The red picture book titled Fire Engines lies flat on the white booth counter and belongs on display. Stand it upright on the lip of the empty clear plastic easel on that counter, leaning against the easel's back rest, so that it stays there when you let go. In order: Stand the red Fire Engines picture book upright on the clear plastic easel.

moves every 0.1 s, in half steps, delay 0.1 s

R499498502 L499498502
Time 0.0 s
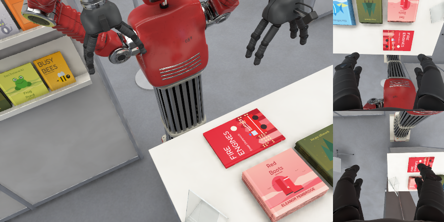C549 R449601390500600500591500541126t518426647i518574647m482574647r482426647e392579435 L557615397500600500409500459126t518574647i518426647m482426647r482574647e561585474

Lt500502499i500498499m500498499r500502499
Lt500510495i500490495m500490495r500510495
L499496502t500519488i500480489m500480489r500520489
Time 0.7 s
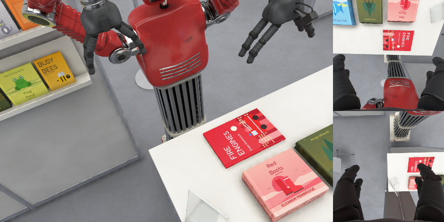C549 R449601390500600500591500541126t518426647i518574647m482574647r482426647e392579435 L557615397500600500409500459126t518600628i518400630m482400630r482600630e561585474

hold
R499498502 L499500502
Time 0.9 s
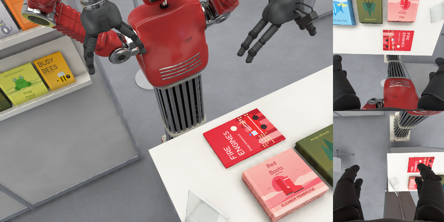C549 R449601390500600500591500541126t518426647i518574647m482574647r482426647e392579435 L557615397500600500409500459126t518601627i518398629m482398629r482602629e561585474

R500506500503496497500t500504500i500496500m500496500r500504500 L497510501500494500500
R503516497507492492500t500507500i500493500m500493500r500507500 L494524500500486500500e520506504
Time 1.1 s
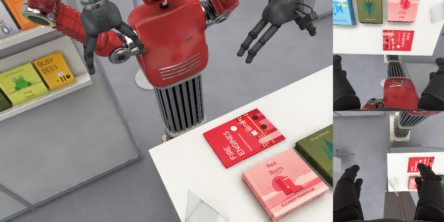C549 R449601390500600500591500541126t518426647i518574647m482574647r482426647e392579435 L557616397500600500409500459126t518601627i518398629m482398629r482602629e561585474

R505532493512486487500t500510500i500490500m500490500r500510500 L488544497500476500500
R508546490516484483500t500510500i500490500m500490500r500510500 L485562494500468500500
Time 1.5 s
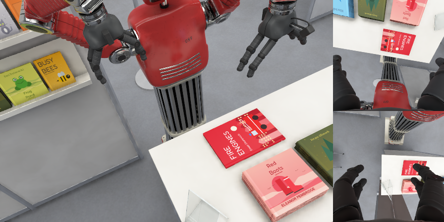C549 R451609389509599510586487549108t518438647i518562647m482562647r482438647e388583431 L555626396500600500418500442126t518601627i518398629m482398629r482602629e565586475

R515570491525476465500t500505500i500489500m500489500r500511500 L478590491500446500500e529522492
R516566493524480462500t500505500i500489500m500489500r500511500 L479586489498446499500e526524489
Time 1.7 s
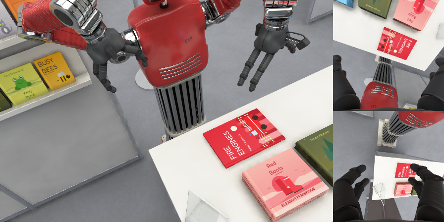C549 R453618388522595523577469556094t518443647i518554647m482554647r482446647e382591424 L552638395500600500434500425126t518601627i518398629m482398629r482602629e569589474

R517564496525484460500t500506500i500489500m500489500r500511500 L478584491498444499500e523528486
R518564499524488458500t500507500i500489500m500489500r500511500 L477584493499444502500
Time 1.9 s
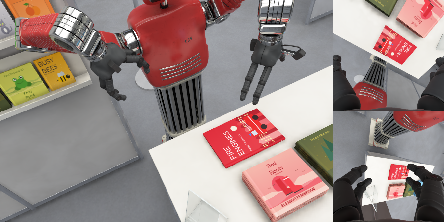C549 R455624387533589533568454557085t518446647i518547647m482547647r482453647e378598420 L550647394501600500450500413126t518601627i518398629m482398629r482602629e571592473

R516564498522492457500t500508500i500489500m500489500r500511500 L477582493499444502500e512524481
R515560495521496454500t500509500i500489500m500489500r500511500 L477582493500444500500e506524479
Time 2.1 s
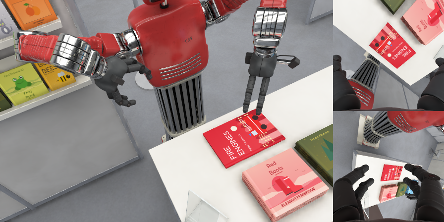C549 R457630387541582539561443555077t518450647i518543647m482543647r482457647e376602419 L548654393500600500464500407126t518601627i518398629m482398629r482602629e572593472

R516558493519500454500t500509500i500488500m500488500r500512500 L477582493500442500500e503524477
R516556493517504453500t500509500i500488500m500488500r500512500 L478582491500444500500e504530474
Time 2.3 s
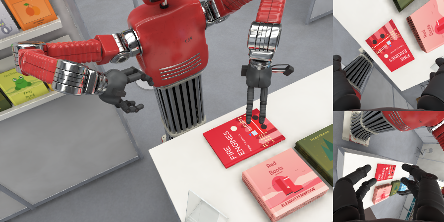C549 R459636387553571545550430551065t518455647i518536647m482536647r482464647e371609416 L546663392500600500484500401126t518601627i518398629m482398629r482602629e572595470

R515558491517510453500t500509500i500494500m500494500r500506500 L480586492500444500500e503532471
R512558487516516455500t500510500i500495500m500495500r500505500 L480588492498446499500e508540471
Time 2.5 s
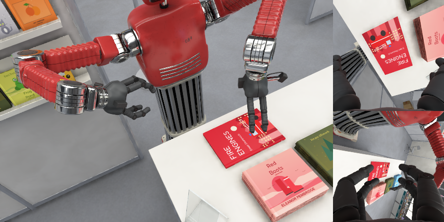C549 R461642386565558548538420546053t518461647i518530647m482530647r482471647e367617415 L544672391500600500504500400126t518601627i518398629m482398629r482602629e573598467

R508552486513520462500t500510500 L481586492498454499500
R503548486513520469500t500503499i500494498m500494498r500506498 L484586496500462500500e507544473
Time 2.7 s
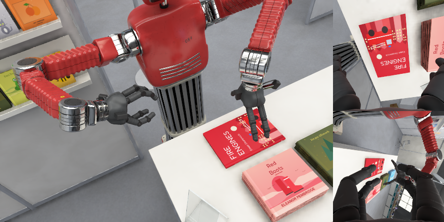C549 R463647384576544547527412539045t518467647i518528647m482528647r482472647e362626415 L542681390500600500523500403126t518601627i518398629m482398629r482602629e573602464

R503542488511518474500t500514496i500478493m500478493r500522493 L490576498500472500500e512544477
R500536489508516480500t500503500i500500499m500500499r500500499 L494564500499482502500
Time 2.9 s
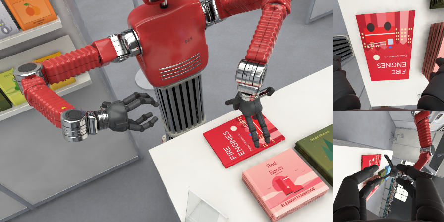C549 R464653382585532542519407532034t518471646i518521645m482521645r482479645e357634417 L540693389500600501537500407126t518601627i518398629m482398629r482602629e574609459

R500526494505514487500t500507499i500494499m500494499r500506499 L497546501
R497516497503510493500t500497502i500511503m500511503r500489503 L499534502498496499500
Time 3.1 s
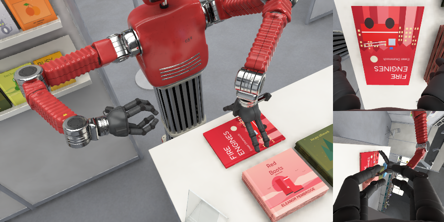C549 R464655381588527539516406530025t518476645i518517644m482517644r482483644e356636418 L540697389500600500540501408126t518601627i518398629m482398629r482602629e574610459

R498508499502506496500
L499502502500500500500
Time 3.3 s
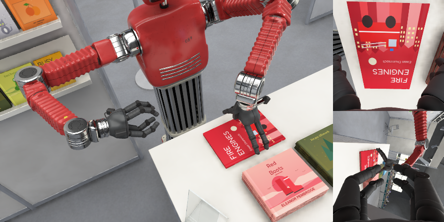C549 R464657381590525537515405528031t518475646i518522646m482522646r482478646e354639419 L540700389500600500541500409126t518601627i518398629m482398629r482602629e574612458

L499498502
hold
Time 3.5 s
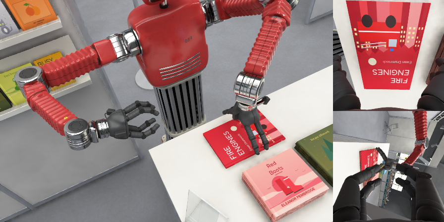C549 R464657380590524536514405528034t518474647i518525646m482525646r482475646e354639419 L540700389500600500541500409126t518601627i518398629m482398629r482602629e574612458

hold
hold
R498494504 L499494502
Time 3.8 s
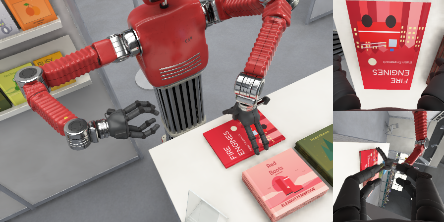C549 R464657381590524536515405528035t518474647i518525646m482525646r482475646e354639419 L540700389500600500541500409126t518601627i518398629m482398629r482602629e575612458

L498494504
R498494504
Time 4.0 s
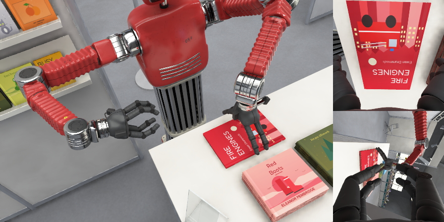C549 R464657381590524536515405528035t518474647i518525646m482525646r482475646e354639419 L540700389500600500541500409126t518601627i518398629m482398629r482602629e574612458

R498496504 L499496502
hold
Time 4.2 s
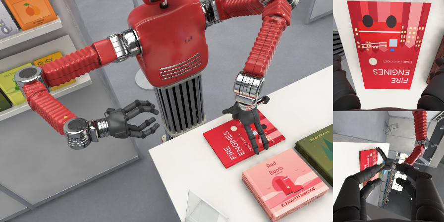C549 R464657381590524536515405528035t518474647i518525646m482525646r482475646e354639419 L540700389500600500541500409126t518601627i518398629m482398629r482602629e575612458

hold
L499512502
L499526502
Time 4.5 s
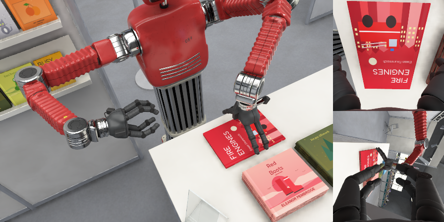C549 R464657381590524536515405528035t518474647i518525646m482525646r482475646e354639419 L540700389500600500541500409126t518601627i518398629m482398629r482602629e575613458

L499538502
L499542502e506526490
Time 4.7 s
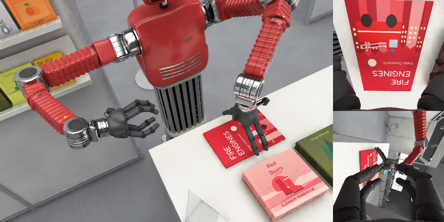C549 R464657381590524536515405528035t518474647i518525646m482525646r482475646e354639419 L540704389500600500541500409126t518601627i518398629m482398629r482602629e575614456

L498536504e510530491
L499526502t500498501i500502501m500502501r500498501e509526493
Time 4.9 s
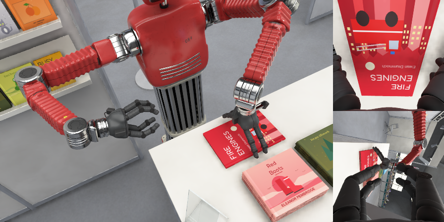C549 R464657381590524536515405528035t518474647i518525646m482525646r482475646e354639419 L540708389500600500541500409126t518601627i518398629m482398629r482602629e576618455

L499516502t500495505i500506504m500506504r500494504e506518496
L498508499t500491507i500509505m500509505r500491505
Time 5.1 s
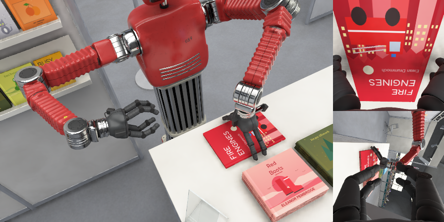C549 R464657381590525536515405528035t518474647i518525646m482525646r482475646e354639419 L540711389500600500541500409126t518601627i518398629m482398629r482602629e576619455

Lt500489509i500511507m500511507r500489507
Lt500488509i500512508m500513508r500487508
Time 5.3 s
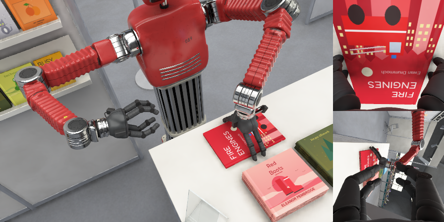C549 R464657381590524536515405528035t518474647i518525646m482525646r482475646e354639419 L540711389500600500541500409126t518595632i518404632m482404632r482597632e576620455

L501504503t500488509i500505504m500512509r500488509
L501506503t500499500i500501500m500501500r500499500
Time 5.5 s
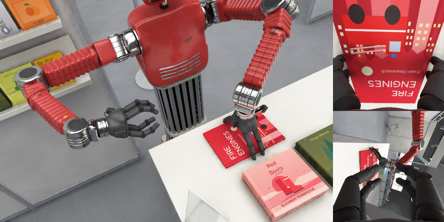C549 R463657381590524536515405528035t518474647i518525646m482525646r482475646e354639419 L539711389500600500541500409126t518592635i518406634m482406634r482593634e576620455

Lt500493503i500511506m500511506r500491505
Lt500486506i500524512m500523511r500480509
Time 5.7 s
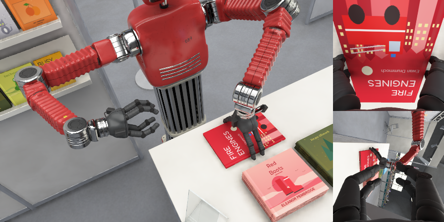C549 R463657381590524536515405528035t518474647i518525646m482525646r482475646e354639419 L540711389500600499541499409126t518592635i518405633m482405634r482593635e576620455

L501504503t500480509i500532514m500531514r500471513
L501496503m500530513
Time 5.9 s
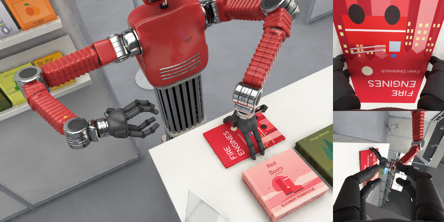C549 R464657381590524536515405528035t518474647i518525646m482525646r482475646e354639419 L539711389500600500541500409126t518591635i518407634m482407634r482592635e576620455

L499484502i500529512r500472512
L497470501498502499500
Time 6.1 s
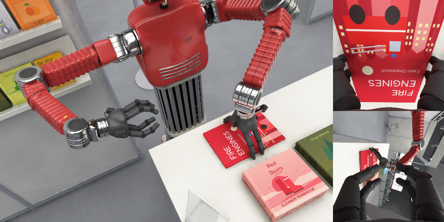C549 R464657381590524536515405528035t518474647i518525646m482525646r482475646e354639419 L540711389500600500541500409126t518590635i518408635m482408635r482592635e576619455

L492454499498506499500
L481438494496516498500
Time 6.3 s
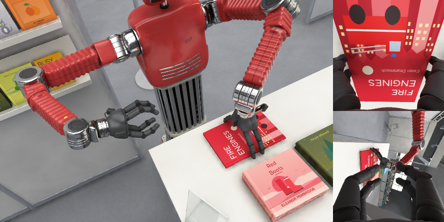C549 R464657381590524536515405528035t518474647i518525646m482525646r482475646e354639419 L539708389500600499540500408126t518590635i518408635m482409635r482591635e576617456

L468428489494526498500
L459424485493536497500
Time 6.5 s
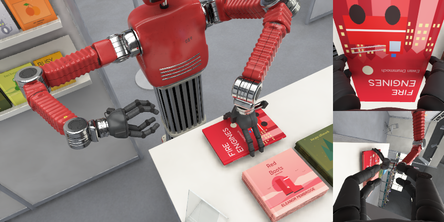C549 R464657381590524536515405528035t518474647i518525646m482525646r482475646e354639419 L537701388500600498533498406126t518590635i518408635m482408635r482591635e575615457

L449424481491544496500
L446430480489550495500
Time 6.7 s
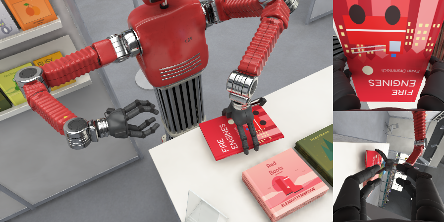C549 R464657381590524536515405528035t518474647i518525646m482525646r482475646e354639419 L533694386501600495520495402126t518590635i518408635m482409635r482591635e572612456

L447436481489552495500
L449444481488552497500
